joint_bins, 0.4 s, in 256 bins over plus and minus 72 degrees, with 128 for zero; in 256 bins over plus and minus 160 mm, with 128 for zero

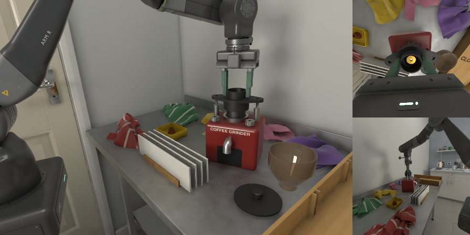R joints -4 49 54 0 77 -35, 697 -23 225, 0 0 -100, 63 -77 0, 58. Torso joints 460. Base. Camera 306 -564 396, 31 88 -35, 93 -36 -7

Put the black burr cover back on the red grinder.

128 129 129 128 126 128 111 128 128 128 128
